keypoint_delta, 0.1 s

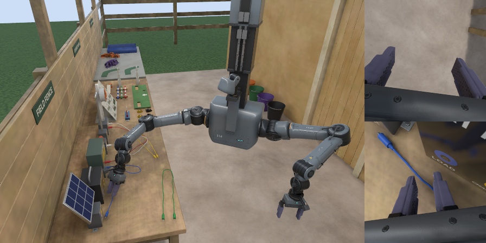R -407 1083 1071, -32 84 -44, -81 0 59, 28. L 556 1104 925, -11 99 -11, -99 -11 2, 94. Base. Camera 1127, 0 50 87, 100 0 0

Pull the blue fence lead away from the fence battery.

R498518494495500501496499503 L500500500 B500500500
